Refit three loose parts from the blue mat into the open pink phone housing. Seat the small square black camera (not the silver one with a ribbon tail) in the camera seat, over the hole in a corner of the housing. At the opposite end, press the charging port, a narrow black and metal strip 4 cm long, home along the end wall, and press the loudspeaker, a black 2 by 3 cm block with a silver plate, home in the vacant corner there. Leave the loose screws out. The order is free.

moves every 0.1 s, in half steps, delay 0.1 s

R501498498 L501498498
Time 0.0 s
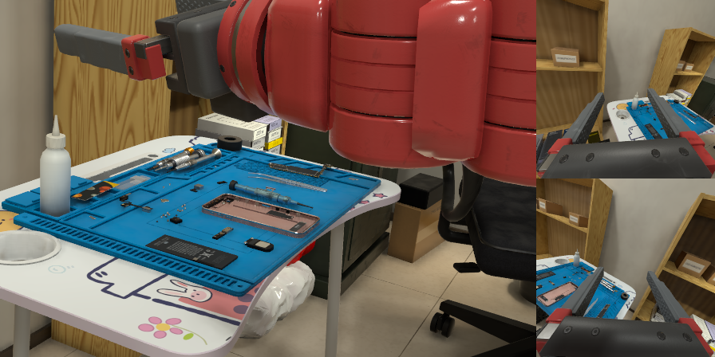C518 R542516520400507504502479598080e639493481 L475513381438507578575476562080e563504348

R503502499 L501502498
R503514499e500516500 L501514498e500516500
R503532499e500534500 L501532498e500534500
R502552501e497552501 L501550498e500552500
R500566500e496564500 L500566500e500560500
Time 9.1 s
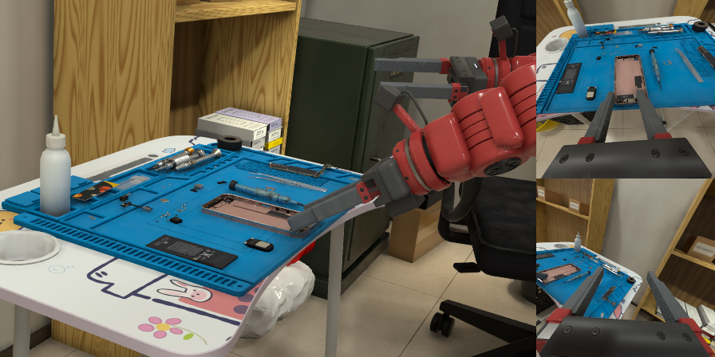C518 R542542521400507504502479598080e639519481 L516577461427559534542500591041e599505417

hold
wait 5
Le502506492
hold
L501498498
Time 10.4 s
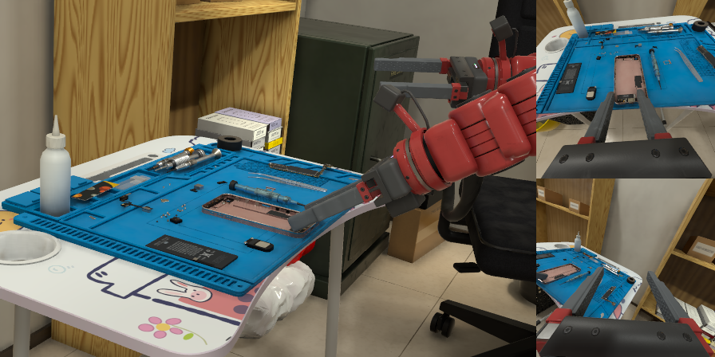C518 R542542521400507504502479598080e639519481 L516577461427560534542500591041e599506416

Le502514485
hold
L503498499e501518482
Le502520480
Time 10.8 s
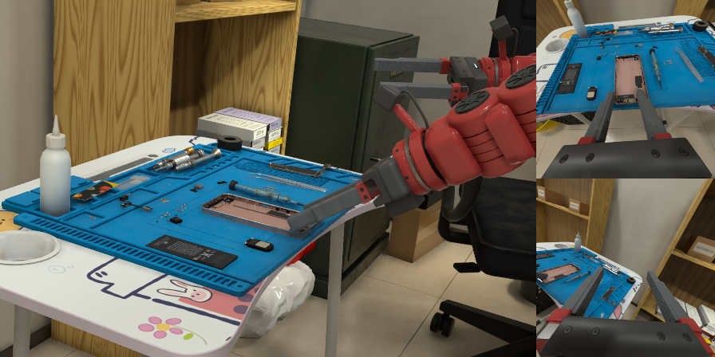C518 R542542521400507504502479598080e639519481 L515577460427560534542500591041e600508414

Le501526475
Le499528474
Le498530471
L503498499e495532469
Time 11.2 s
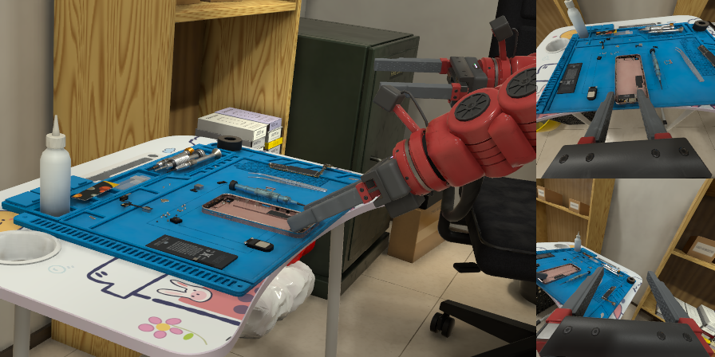C518 R542542521400507504502479598080e639519481 L515577460427559534542500591041e600511411

Le491534467
L502496501497500494500
L503496499493500484500e490480517
L503494502492500482500
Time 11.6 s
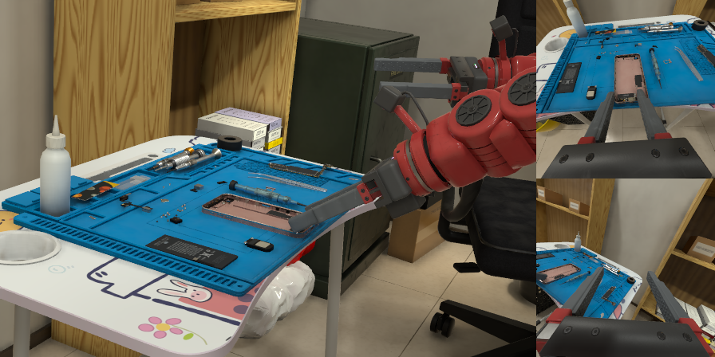C518 R542542521400507504502479598080e639519481 L516577460428560534543500590041e599515406

hold
L502496501497502494500
L500498500499502497460
hold
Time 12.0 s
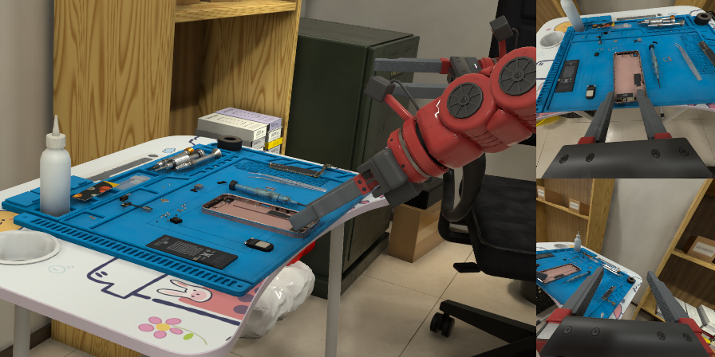C518 R543542521400507504502479598080e639519481 L516576461433567532543500590041e598511410

L501498498500500500500
hold
hold
hold
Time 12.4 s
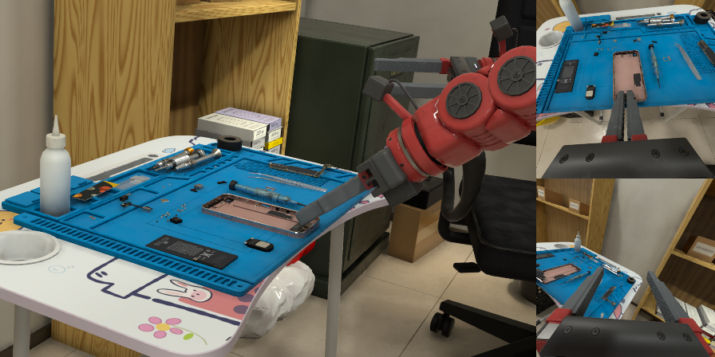C518 R543542521400507504502479598080e639519481 L516576461433567532543500590000e598511410

hold
L499500497
L499504497
L499508497
L501510498
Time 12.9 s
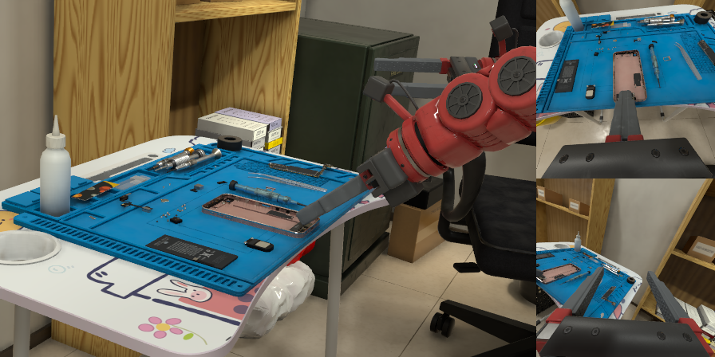C518 R542542521400507504502479598080e639519481 L516577461433567532543500590000e598511410

L500512500
L501512498
L501514498
L501518498
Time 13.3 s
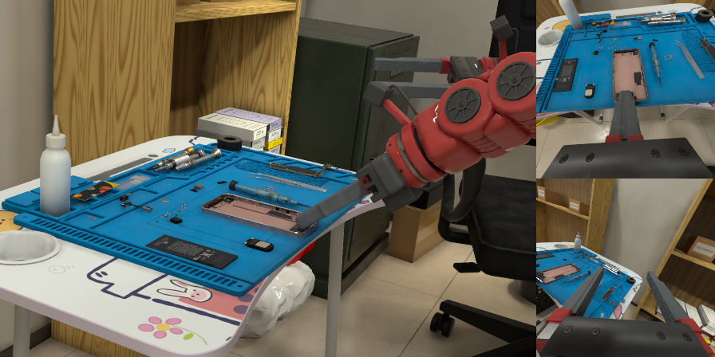C518 R543542521400507504502479598080e639519481 L516578461432566532543500590000e597512410

hold
hold
hold
hold
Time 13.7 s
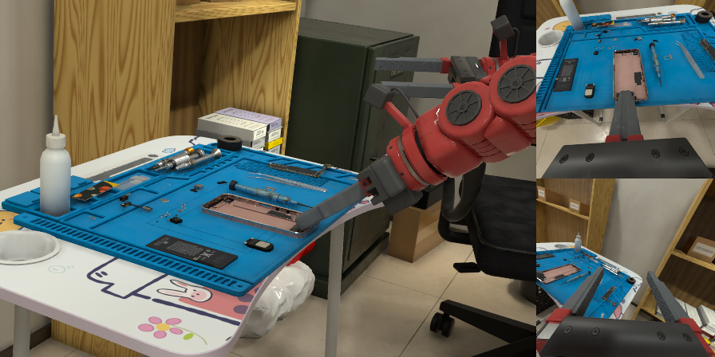C518 R543542520400507504502479598080e639519481 L516578461432565533543500590000e597513409

L502502501
L501490498
L497478494
L488468484499500497528e503478502
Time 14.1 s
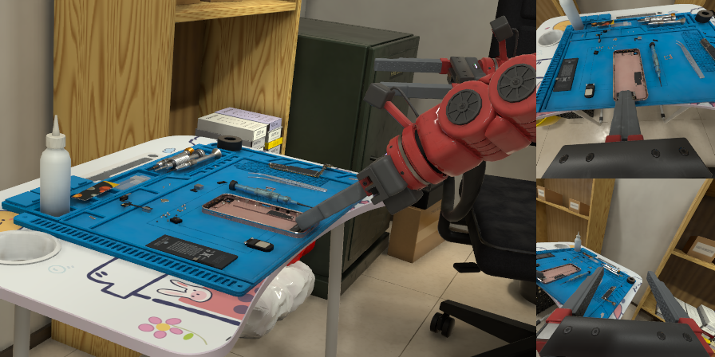C518 R542542521400507504502479598080e639519481 L516578460432566532543500590000e598513409

R501496498 L472462465502502504500e502496480
L458464445505506512500e500522452
L445476431508508518500e492552426
L442492429509508519500
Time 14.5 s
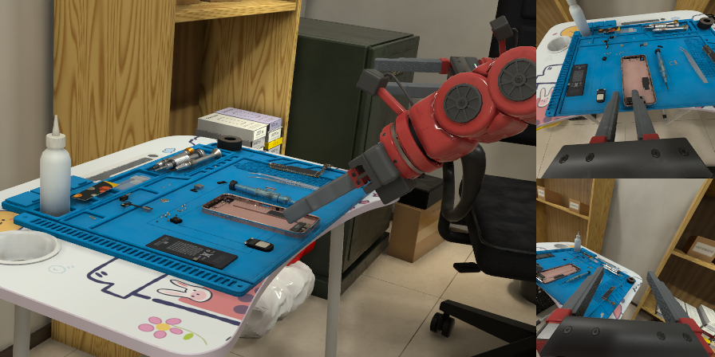C518 R543542521400507504502479598080e639519481 L512573456432565534545500590028e598511408

L450502438509506517500
L462508454
L476506470
hold
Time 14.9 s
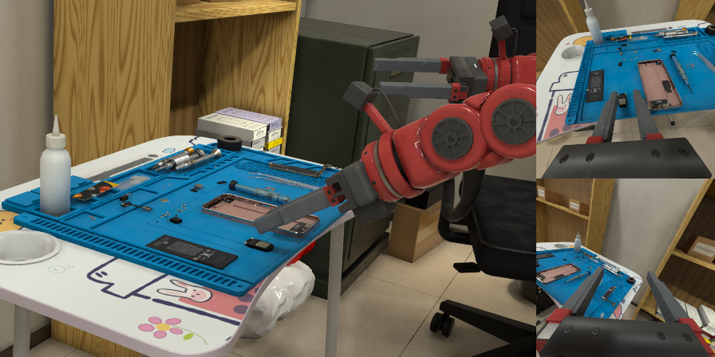C518 R542542521400507504502479598080e639519481 L505574447428558539548500588028e595521395

R501498498
hold
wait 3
L501500498
hold
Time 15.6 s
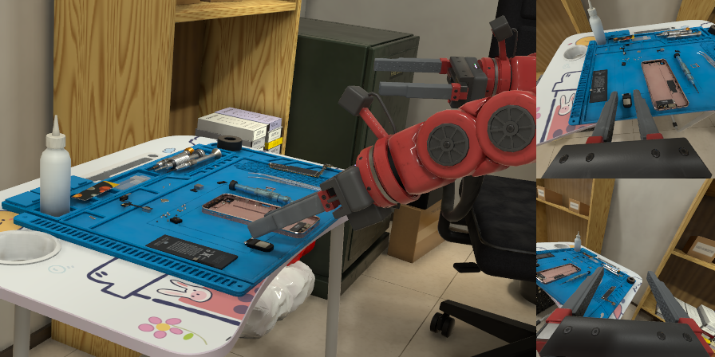C518 R542542521400507504502479598080e639519481 L504574446428557539547500588028e594523393

L503500499
hold
hold
hold
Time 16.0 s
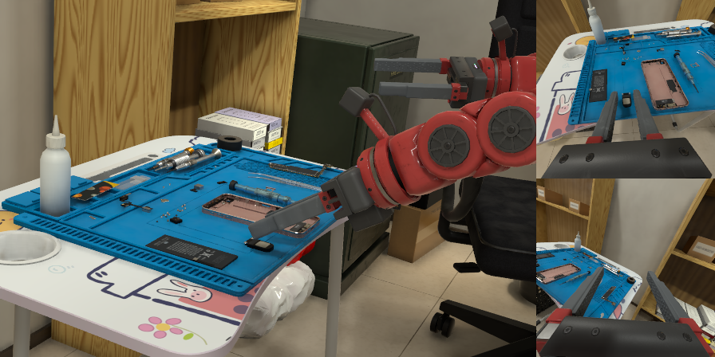C518 R542542521400507504502479598080e639519481 L504574446428557539547500588028e594523393

L496508500500498500500
L494518503
L493522505
L495522504
hold
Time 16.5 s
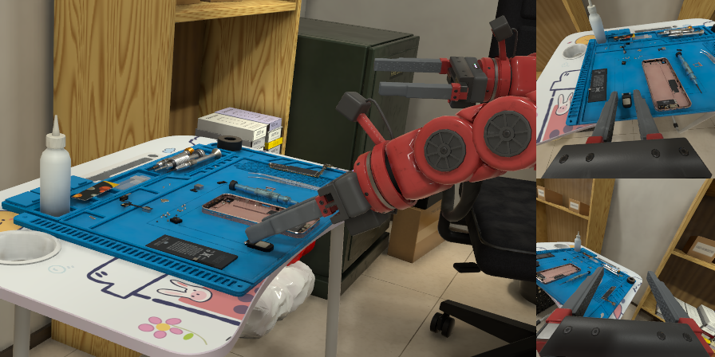C518 R542542521400507504502479598080e639519481 L503576446427557538546500589028e593523395

hold
L501500498
L501498498500498500484
hold
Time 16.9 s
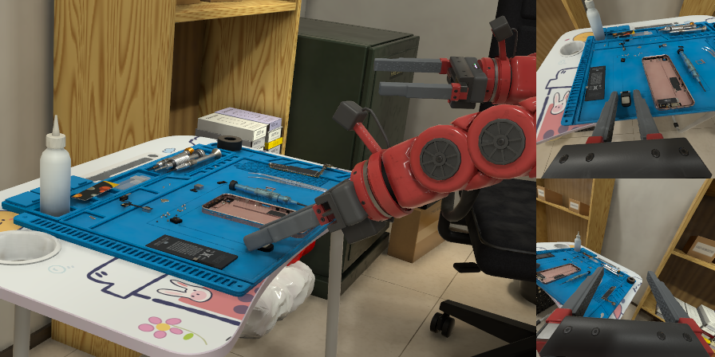C518 R542542521400507504502479598080e639519481 L503578446427557538547500588028e593523396

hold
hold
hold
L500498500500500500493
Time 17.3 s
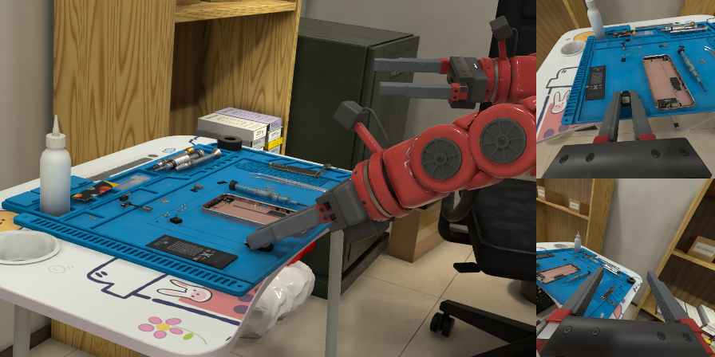C518 R542542521400507504502479598080e639519481 L503578446427557537546500589017e593523397

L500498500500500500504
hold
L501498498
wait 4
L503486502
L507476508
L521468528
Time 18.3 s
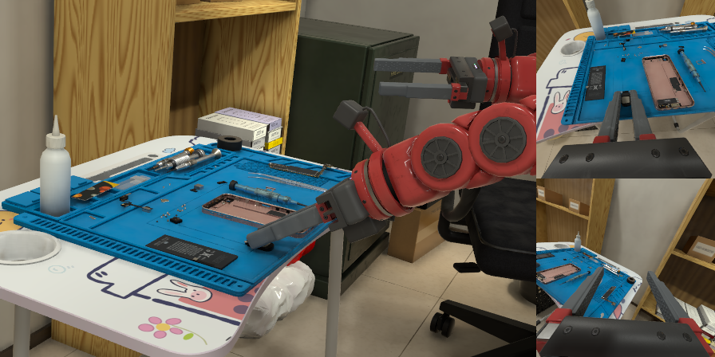C518 R542542521400507504502479598080e639519481 L503578447427558537546500589017e593522397

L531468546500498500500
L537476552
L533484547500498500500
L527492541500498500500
